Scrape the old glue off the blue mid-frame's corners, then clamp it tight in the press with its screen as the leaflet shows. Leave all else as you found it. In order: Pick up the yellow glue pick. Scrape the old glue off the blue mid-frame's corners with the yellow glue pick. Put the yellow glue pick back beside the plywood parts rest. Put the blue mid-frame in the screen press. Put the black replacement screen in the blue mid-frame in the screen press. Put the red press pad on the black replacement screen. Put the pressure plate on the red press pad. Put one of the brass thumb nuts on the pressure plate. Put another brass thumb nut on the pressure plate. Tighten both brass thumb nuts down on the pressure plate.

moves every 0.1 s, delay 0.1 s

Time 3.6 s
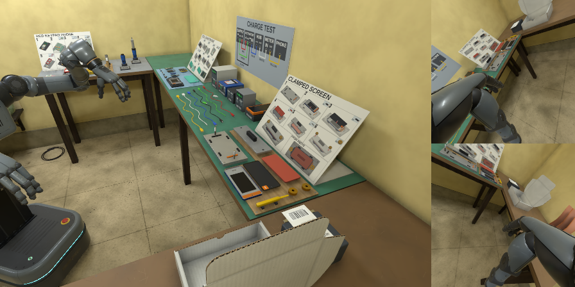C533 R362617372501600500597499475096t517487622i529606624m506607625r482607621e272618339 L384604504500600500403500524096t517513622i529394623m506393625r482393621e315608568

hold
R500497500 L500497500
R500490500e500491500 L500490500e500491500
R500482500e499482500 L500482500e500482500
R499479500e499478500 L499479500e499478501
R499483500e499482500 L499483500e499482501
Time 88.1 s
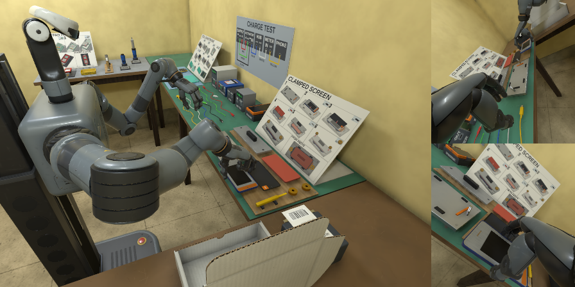C533 R518632411504600502592495539072t517503623i528592625m506592624r486542556e467561316 L472619512521597494418521554040t517482623i526425625m506425624r487459567e388643512

R494493542e525491535
R493497548499501501500e528493543
R493499551e527496547
R493500552500501500500e523497549
R492500551e519500549
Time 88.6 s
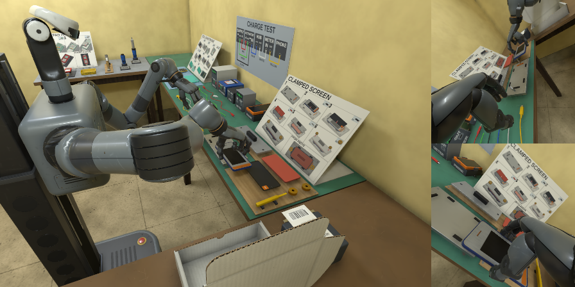C533 R516628430502600501592498538072t517503623i528591625m506592624r486542556e479557336 L472619512521598494418521554040t517482623i526425625m506425624r487459567e388643512

R492499551500501501500e515500549
R493500550e511501550
R493500549e507502547
R494502541500500500500e503502541
R495506531
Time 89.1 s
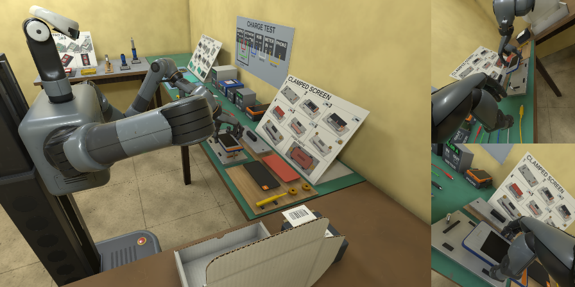C533 R512628460501600500593499537072t517503623i528591625m506592624r486542556e486557363 L472619512521598494418521554040t517482623i526425625m506425624r487459567e388643512

R497515518
R499523507
R500523500
R500517499
R500509500
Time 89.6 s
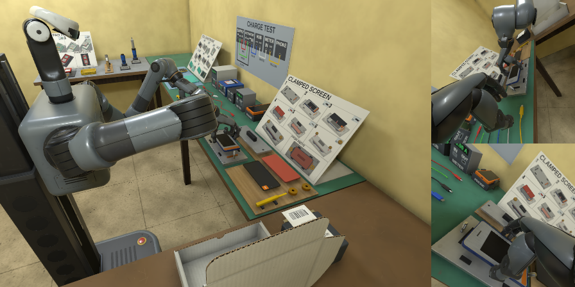C533 R510637469500600500593500537072t517503623i528591625m506592624r486542556e488562373 L472619512521598494418521554040t517482623i526425625m506425624r487459567e388643512

hold
hold
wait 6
R499499499
hold
hold
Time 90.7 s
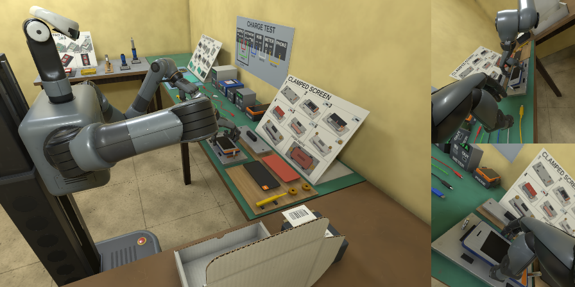C533 R510639469501600500593499537072t517503623i528591625m506592624r486542556e488563373 L472619512521598494418521554040t517482623i526425625m506425624r487459567e388643512

hold
R499501500500501499500
R498502499500501498500
R497503499500500498500
R499504500500500498500
hold
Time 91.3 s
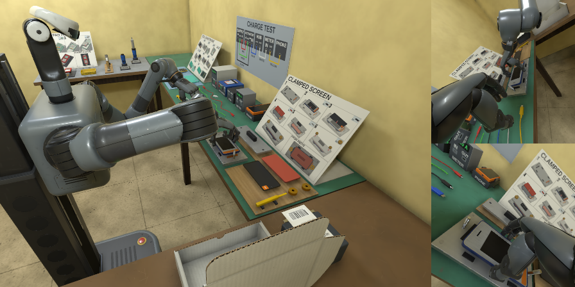C533 R509640469503600500593497536072t517503623i528591625m506592624r486542556e488563373 L472619512521598494418521554040t517482623i526425625m506425624r487459567e388643512

R500501500
hold
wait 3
Rt500509500i500495500
hold
hold
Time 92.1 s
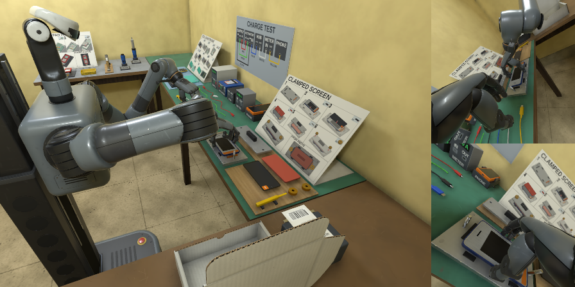C533 R509641469504600500593497536072t516503623i528591625m506592624r486542556e488564373 L472619512521598494418521554040t517482623i526425625m506425624r487459567e388643512

R500501500
R500502500499500500500
R500504500
R500503500
R500502500
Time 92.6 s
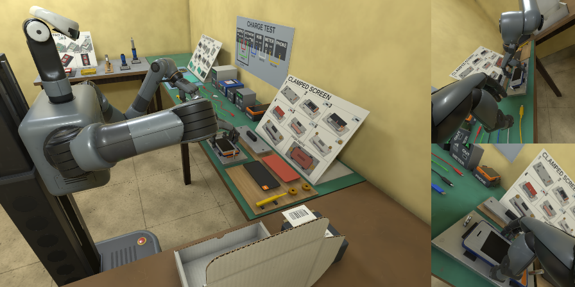C533 R510641469504600499593497536072t516503623i528591624m506592624r486542556e488564374 L472619512521598494418521554040t517482623i526425625m506425624r487459567e388643512

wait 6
R500500499
R500498499
R500498500
Rt502509501
R500500500499501500500
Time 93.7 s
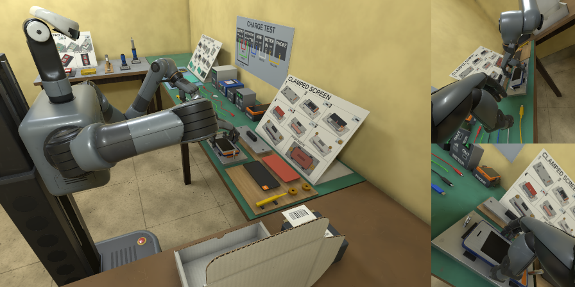C533 R510641469504600499593497536072t516503623i528591624m506592624r486542556e488564374 L472619512521598494418521554040t517482623i526425625m506425624r487459567e388643512

hold
R500502500
R499503500e499498503
hold
hold
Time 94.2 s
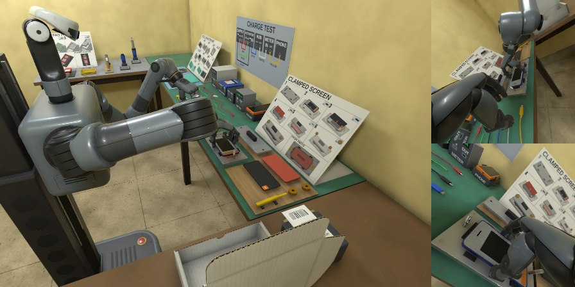C533 R510641469503600498594497535072t517503623i528591624m506591624r486542556e488564375 L472619512521597494418521554040t517482623i526425625m506425624r487459567e388643512

hold
hold
R500502500500500499500
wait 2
R499500500
R499498500
R500498500500500500500
hold
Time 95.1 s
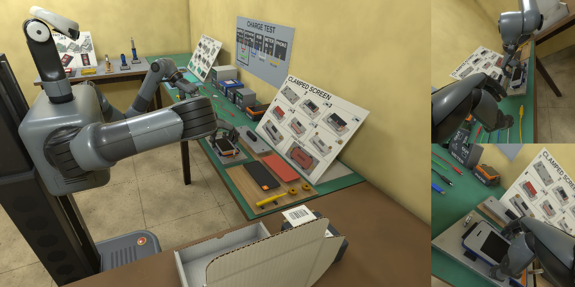C533 R509641469503600498594498535072t517503623i528591624m506591624r486542556e488563375 L472619512521598494418521554040t517482623i526425625m506425624r487459567e388643512

R500498500500499501500
Rt500510501
R501500500499499501500
hold
R500502500
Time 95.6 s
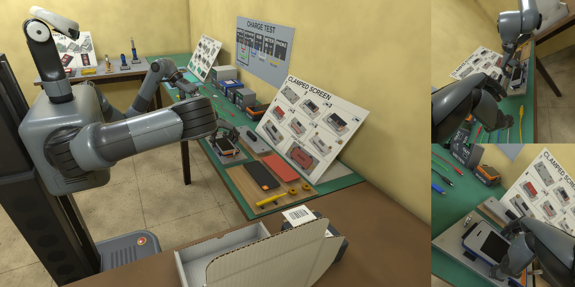C533 R510641469502600497593499536072t517503624i528591624m506591624r486542556e488563375 L472619512521598494418521554040t517482623i526425625m506425624r487459567e388643512

R499503500
hold
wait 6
Rt500505500i500498500m500498500
Rt500499500i500499500m500499500
Ri500501500m500501500
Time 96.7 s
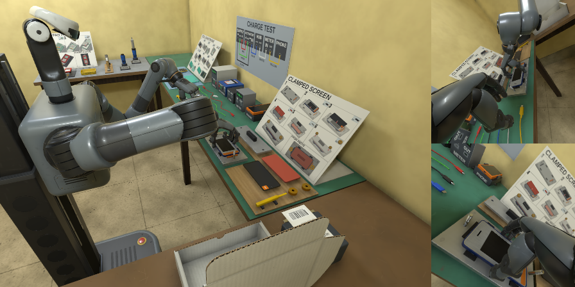C533 R510642469502600497593500536073t516503624i528592624m506592624r486542556e488563375 L472619512521598494418521554040t517482623i526425625m506425624r487459567e388643512

Rt500498500i500502500m500502500
Rt500498500i500502500m500503500
R500499500t500497500i500503500m500503500
R500491500
R501480499i500502500r500499502
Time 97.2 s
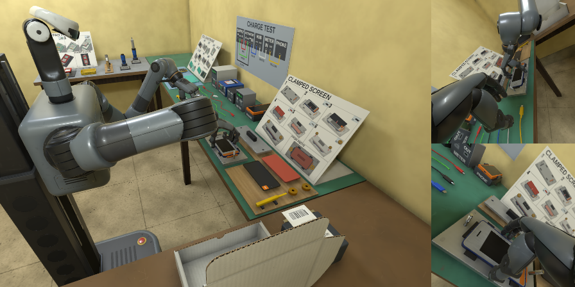C533 R509641469502600497593500536080t516499624i528595624m506595624r486542556e488563375 L472619512521598494418521554040t517482623i526425625m506425624r487459567e388643512

R502472497r500499505
R504470493r500499505e496484489
R511477482500500501500r500499506e497486479
R519487470i500499501r500499505e498493468
R525496461501500501500t501499500r500499504e498498461
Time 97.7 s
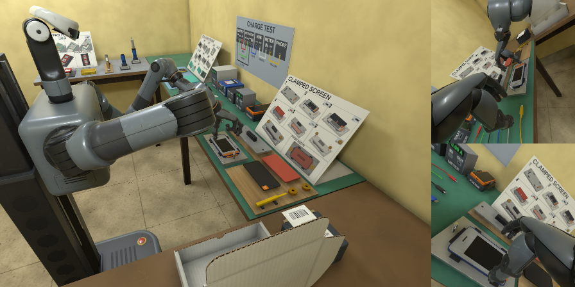C533 R513628464501600497593500536081t516498624i528596624m506596624r487541563e486557369 L472619512521597494418521554040t517482623i526425625m506425624r487459567e388643512

R529499456i500499500e496500458
R529499455r500500501e494501459
R528500455501500500500r500500501e491501461
R528500456
R528500456501500501500
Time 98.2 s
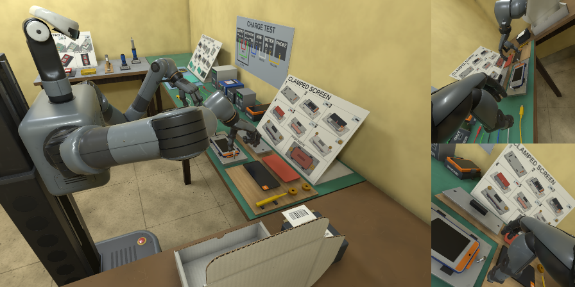C533 R526628442501600499593499537082t517498624i528595625m506596624r487540566e484557348 L472619512521597494418521554040t517482623i526425625m506425624r487459567e388643512

R528502458
R525504462
R518509472
R511514483501500500500
R505517492
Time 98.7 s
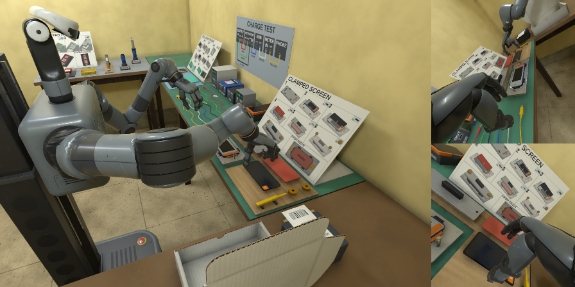C533 R540631421501600500593499537082t517498624i528595625m506596624r487540567e479560333 L472619512521597494418521554040t517482623i526425625m506425624r487459567e388643512

R502515497e502503502
R500509500
hold
hold
hold
hold
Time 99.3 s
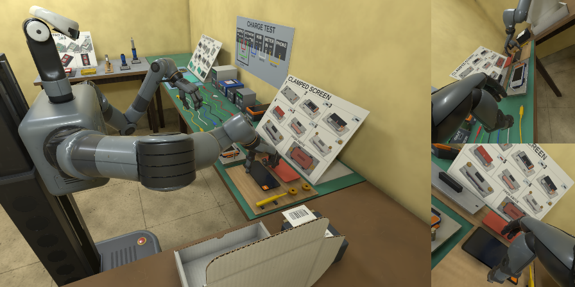C533 R541636420501600500593499537082t517498624i528595625m506596624r487540567e479561332 L472619512521598494418521554040t517482623i526425625m506425624r487459567e388643512

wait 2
R501506500i500499500m500499500
R501512499t500509501i500495501m500495501r500500499
R501513499t500502500i500498500m500497500r500501500
R500511500t500506500i500496500m500496500
R499509500t500516500i499491500m500492499r500500498
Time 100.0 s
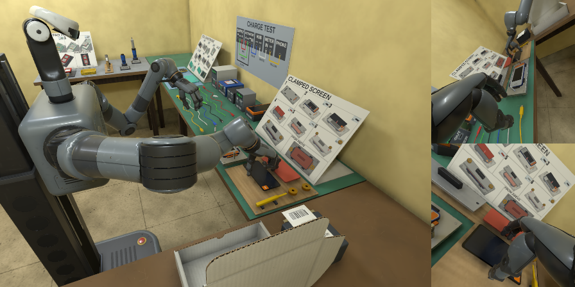C533 R541640419501600500593499537074t517502624i528592625m506593625r487540566e480563333 L472619512521598494418521554040t517482623i526425625m506425624r487459567e388643512

R499508500t500499499i500501500m500501500r500499500
R499507499
R498508498t500491499i500505500
R498505499t500496500
hold
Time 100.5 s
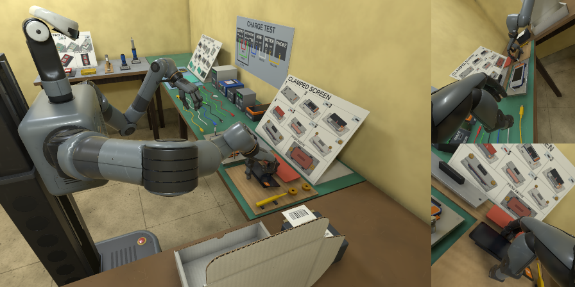C533 R541644419501600500593499537074t517502623i528593625m506592624r487540566e480565333 L472619512521597494418521554040t517482623i526425625m506425624r487459567e388643512

Ri500499500
R500501500t500501500
hold
R500500500m500500501
R500498500
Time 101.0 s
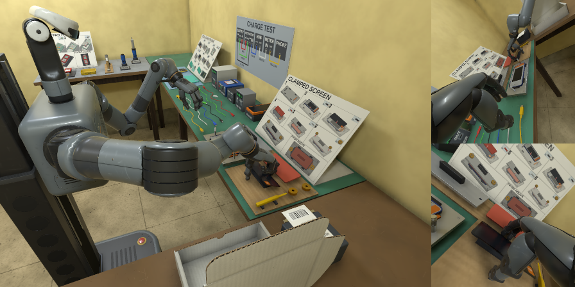C533 R540644419501600500593499537076t517501624i528593625m506593624r487540566e480565333 L472619512521597494418521554040t517482623i526425625m506425624r487459567e388643512

R501497500
R501497500i500499500
R501497501
hold
R501499501
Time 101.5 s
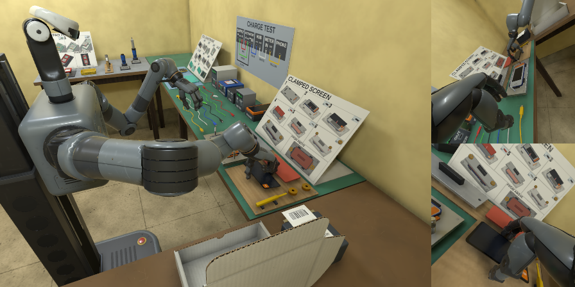C533 R541642419501600500593499537075t517501623i528592625m506593625r487540566e480565333 L472619512521598494418521554040t517482623i526425625m506425624r487459567e388643512

R502500500
R501501500
R500503500m500500499
R500504500
R500503500
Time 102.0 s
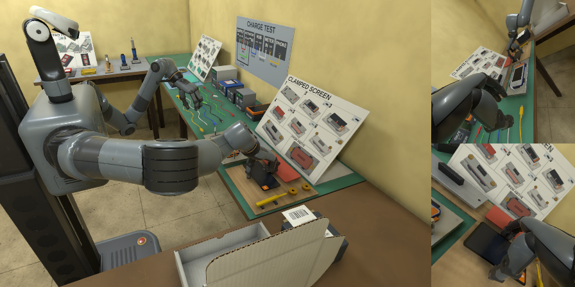C533 R541643419501600500593499537075t517501623i528592625m506592625r487540566e480565333 L472619512521597494418521554040t517482623i526425625m506425624r487459567e388643512

R500502500
Rm500501500
hold
hold
hold
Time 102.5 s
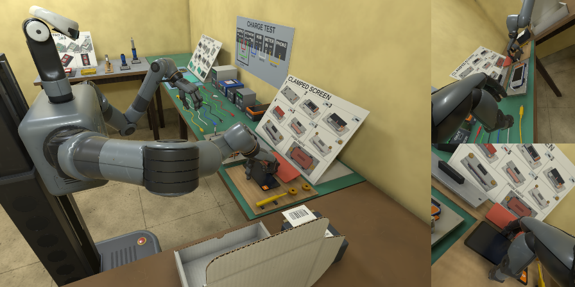C533 R541644419501600500593499537075t517501623i528592625m506592624r487540566e481565333 L472619512521597494418521554040t517482623i526425625m506425624r487459567e388643512

Rt500505500i500495500m500495500
R500500500500501500500
R500500500500500500500t500505500i500495500m500495500
Rt500501500i500499500m500499500
Rt500506500i500498500m500498500r500501500
R500500499500501500500t500510500i500496500m500496500r500500498
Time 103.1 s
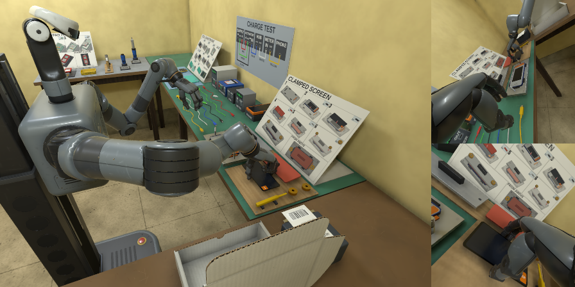C533 R541644419501600500593499537069t517503623i527588625m506589624r487540566e481565333 L472619512521598494418521554040t517482623i526425625m506425624r487459567e388643512

Rt500512500i500495500m500495500r500500497
R500500500500500500500r500500497
R499497500t501512500i500494500m500493500r500500497
R498492499r500500497
R498484499r500500497
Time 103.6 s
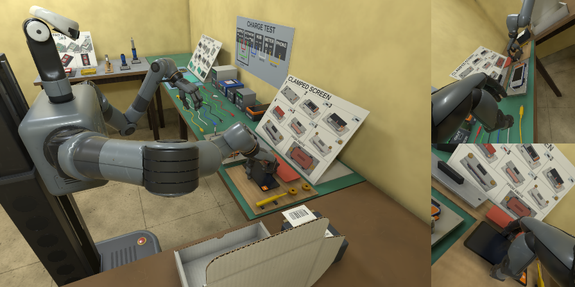C533 R541643419501600500593499536067t516505623i527588625m506588624r487540563e480565333 L472619512521598494418521554040t517482623i526425625m506425624r487459567e388643512

R497478501
R495475504r500500497e496486501
R493475510
R485482523
R478492535r500501499
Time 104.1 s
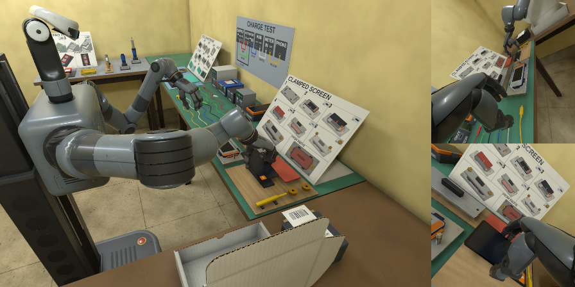C533 R538631422501600501593499536067t517505623i527588625m506588625r487540558e479560332 L472619512521598494418521554040t517482623i526425625m506425624r487459567e388643512

R474498542499500500500
R473499545e513498534
R473500546r500501499e511496537
R473499546e510497539
R472500545e508499540
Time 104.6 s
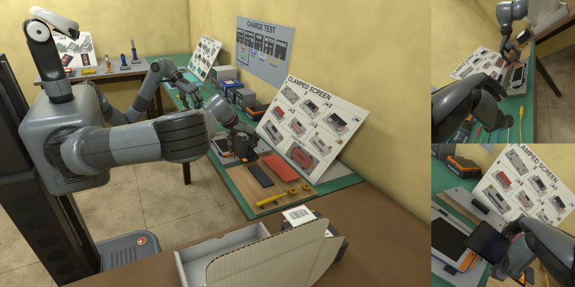C533 R524630446501600500593500536067t517505623i527588625m506588625r487541557e484558348 L472619512521598494418521554040t517482623i526425625m506425624r487459567e388643512

R472500544e506500540
R475501541e503501539
R478502536e501501535
R485510524
R492518512
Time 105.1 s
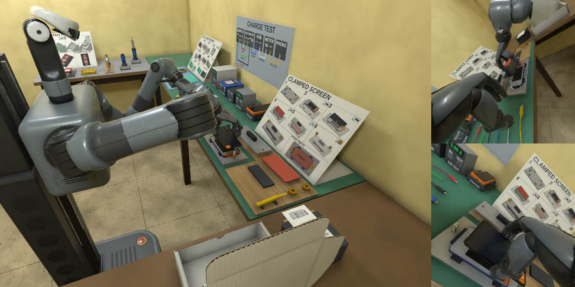C533 R511631467500600500593500536067t517505623i527588625m506588625r487542557e487559369 L472619512521598494418521554040t517482623i526425625m506425624r487459567e388643512

R498521504501500500500
R500517501
R500509500
hold
hold
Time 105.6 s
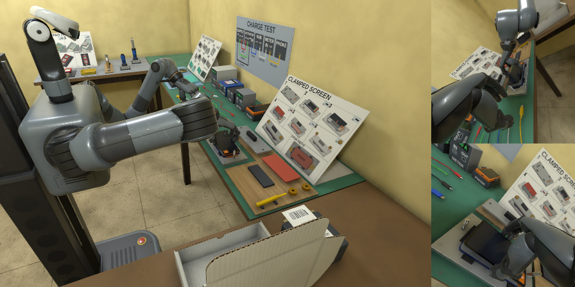C533 R510639469500600500593499536067t517505623i527588625m506588625r487542557e488563373 L472619512521598494418521554040t517482623i526425625m506425624r487459567e388643512

hold
hold
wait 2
R499500500497501499500
R499501500495501499500
R499502500495500499500
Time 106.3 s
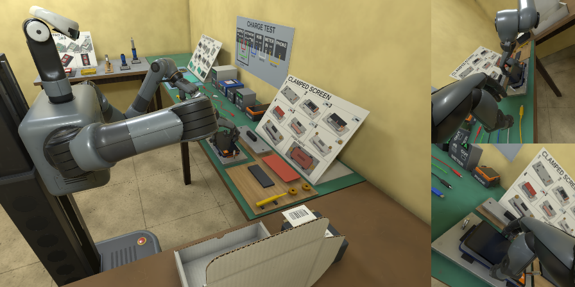C533 R510639469501600498594500535067t517505623i527588625m506588625r487542557e488563374 L472619512521598494418521554040t517482623i526425625m506425624r487459567e388643512

R500502500496500499500
hold
hold
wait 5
Rt501506500i500497500m500497499r500501500
Rt500501500i500499500m500499500r500501500
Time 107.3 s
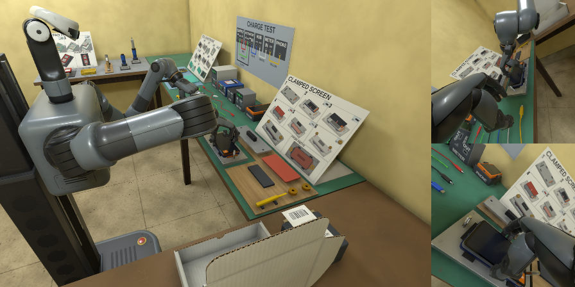C533 R510640469502600493593500535067t517505623i527588625m506588625r487542557e487563377 L472619512521598494418521554040t517482623i526425625m506425624r487459567e388643512

Rt500499500i500501500m500501500r500499500
Rt500499500i500502500m500502500r500499500
Rt500498500i500503500m500503500
R500499499t500498500i500503500m500503500
R500492499t500495500i500505500m500505500r500499504
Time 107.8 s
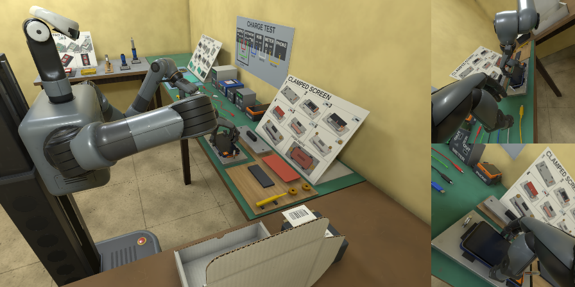C533 R510640469502600493593500535072t517502623i528590625m506591625r487541557e487563377 L472619512521598494418521554040t517482623i526425625m506425624r487459567e388643512

R499485500t500497500m500503500r500499505
R499483500m500502500r500499505e497489498
R499486500r500500506
R500492500r500500505
hold
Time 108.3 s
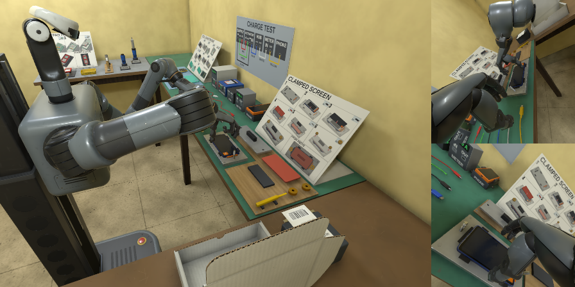C533 R510633469502600494593500536080t517499623i528595625m506594625r487540564e486559376 L472619512521597494418521554040t517482623i526425625m506425624r487459567e388643512

hold
Rr500500501
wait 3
R502492498t500501500i500499500
R506485495
R518486487501499500500
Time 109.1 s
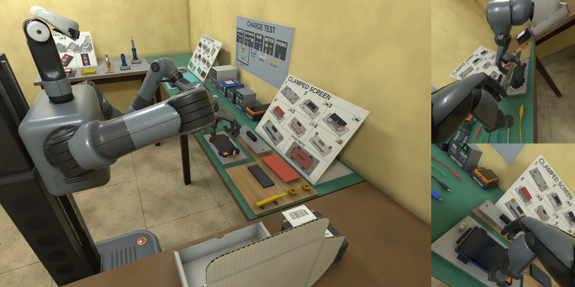C533 R511631468502600493593500536079t517499623i528594625m506594625r487540567e486558375 L472619512521598494418521554040t517482623i526425625m506425624r487459567e388643512

R529492477
R539497470502499501500e501501470
R543500467502499501500e499500469
R544500465502499500500
R544500465502499500500
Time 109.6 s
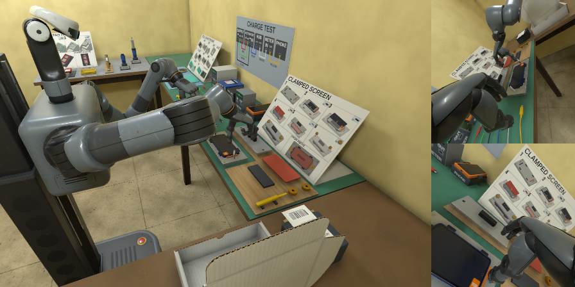C533 R529628454502600496593500537078t517499623i528594625m506594625r487540567e486558362 L472619512521597494418521554040t517482623i526425625m506425624r487459567e388643512

R545500465502499501500
R545500466502499501500
R544500466502499500500e498504484
R542500468502499500500e498503488
R533505474e500506493
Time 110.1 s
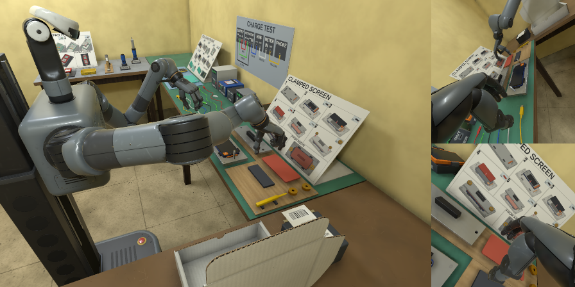C533 R553628436501600499592499539078t517499623i528594625m506594625r487540567e486561350 L472619512521598494418521554040t517482623i526425625m506425624r487459567e388643512

R523512482501500500500e501508496
R513515491
R505515497
R500509500
hold
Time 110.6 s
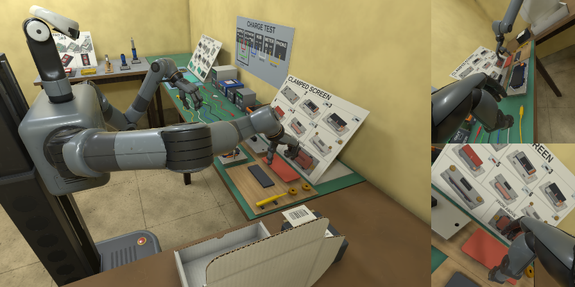C533 R561634429501600500592499540078t517499623i528594625m506594625r487540567e486565348 L472619512521598494418521554040t517482623i526425625m506425624r487459567e388643512

hold
hold
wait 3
R501507499
R502514499
R502516499
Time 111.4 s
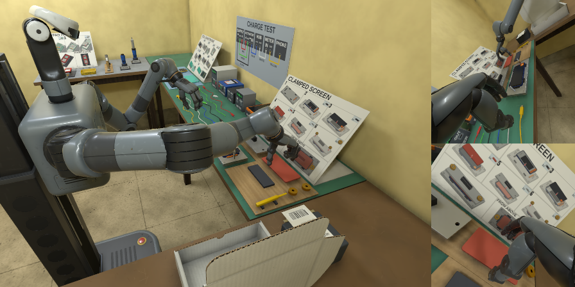C533 R561635429501600501592499539078t517499623i528594625m506594625r487540567e486566348 L472619512521597494418521554040t517482623i526425625m506425624r487459567e388643512

R501513500
R500510500
R500508500
hold
R500502500
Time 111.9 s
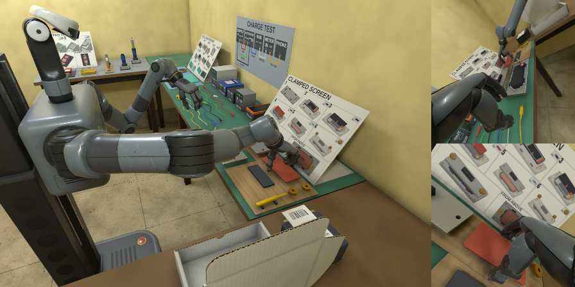C533 R562642429501600500592499540078t517499623i528594625m506594625r487540567e487569349 L472619512521597494418521554040t517482623i526425625m506425624r487459567e388643512

hold
hold
Rt500507500i499494500m500494500
Rm500490500
Rt500507500i499494500m500495500
R500500500500499500500t500502500i499495500
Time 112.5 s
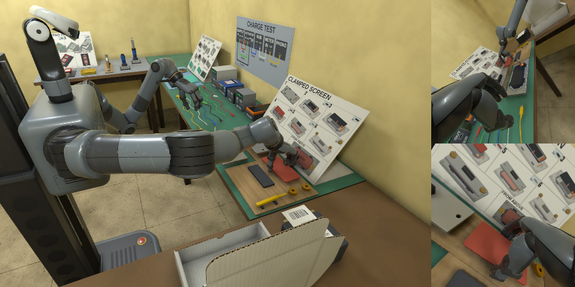C533 R562643429501600500592499540068t517504623i527589625m506588625r487540567e487569349 L472619512521598494418521554040t517482623i526425625m506425624r487459567e388643512

Rt500506501i500498501m500499500r500500499
R500500500500501500500t500510501i500497501m500497500r500500497
Rt501513500i500495500m500495499
R500499500500500500500r500500497
R500496500r500500497
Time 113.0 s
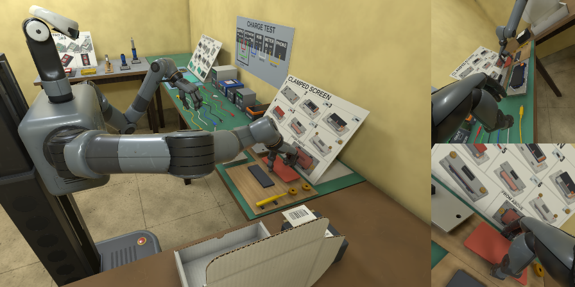C533 R562643429501600500592499539065t516507624i527588625m506588624r487540564e487569349 L472619512521597494418521554040t517482623i526425625m506425624r487459567e388643512

R500490500m500495500r500500497
R499482500r500500497e497490498
R498476500r500500497e496486498
R492473505
R484476511t500510500r500501498
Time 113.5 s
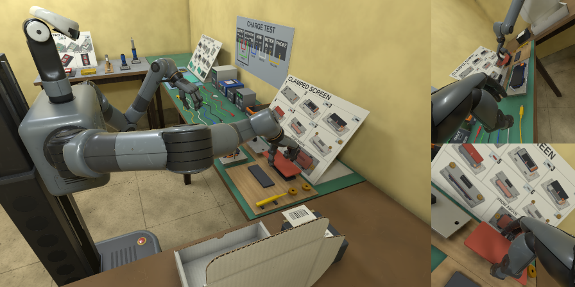C533 R561635429501600501592499540065t517507624i527588625m506588625r487540559e486566348 L472619512521598494418521554040t517482623i526425625m506425624r487459567e388643512

R472486521
R462495529
R457500533500501499500t501510500r500501498
R456500534e502494516
R456499534500501500500e502493520
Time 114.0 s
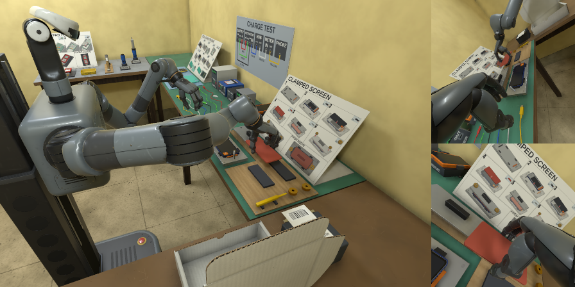C533 R544630443502600501592498539065t516507624i527588625m506588625r487542557e486562350 L472619512521598494418521554040t517482623i526425625m506425624r487459567e388643512

R456499534e503496523
R456500534500501500500e503497525
R456500534e502496527
R458500532e501497528
R462502528e500499527
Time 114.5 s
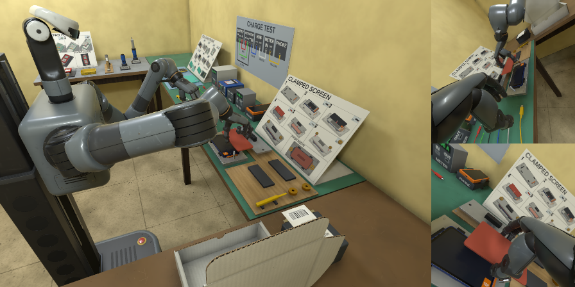C533 R520629461502600501593498537065t517507624i527588625m506588625r486542556e487559362 L472619512521598494418521554040t517482623i526425625m506425624r487459567e388643512

R474510519
R486518510
R495521504500501500500
R499518501
R500510500
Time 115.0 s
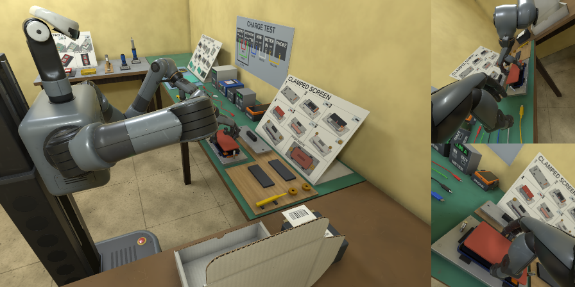C533 R510637469502600501593498536065t517507624i527588625m506588625r486542556e488562372 L472619512521598494418521554040t517482623i526425625m506425624r487459567e388643512

hold
hold
hold
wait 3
R499503500
R498506500
